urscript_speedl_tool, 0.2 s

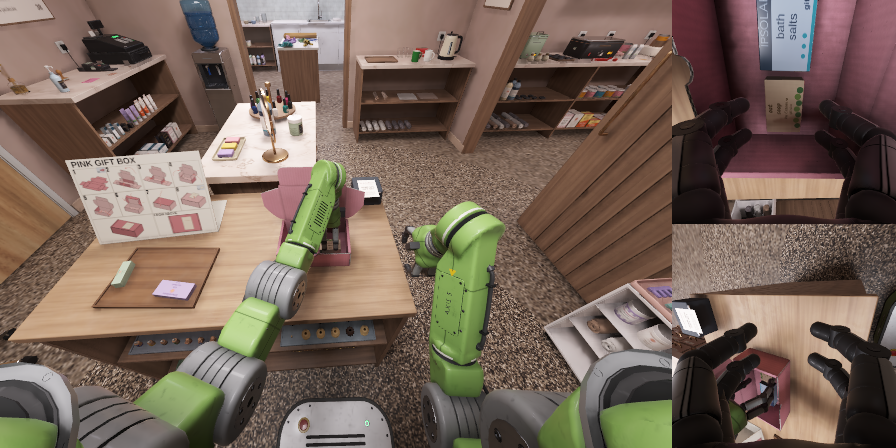R 205 487 351, -1 88 47, 3 47 -88, 52, tips 19 -34 147, 18 34 146, -18 34 146, -18 -35 147. L -21 597 498, 0 100 1, -2 -1 100, 69, tips 18 43 147, 18 -43 146, -18 -43 147, -18 43 146. Base. Camera 661, 0 73 68, 100 0 0

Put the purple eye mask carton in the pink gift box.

speedl(in_tool([0.000, 0.000, 0.000, 0.00, 0.00, 0.00]), a=5) # right
rq_move(150) # right
set_thumb([0.000, 0.000, 0.000]) # right
set_index([0.000, 0.000, 0.000]) # right
set_middle([0.000, 0.000, 0.000]) # right
set_ring([0.000, 0.000, 0.000]) # right
speedl(in_tool([0.077, -0.007, -0.171, 0.03, 0.00, -0.41]), a=5) # left
rq_move(114) # left
set_thumb([0.000, 0.000, 0.000]) # left
set_index([0.000, 0.000, 0.000]) # left
set_middle([0.000, 0.000, 0.000]) # left
set_ring([0.000, 0.000, 0.000]) # left
set_base([0.000, 0.000, 0.00])
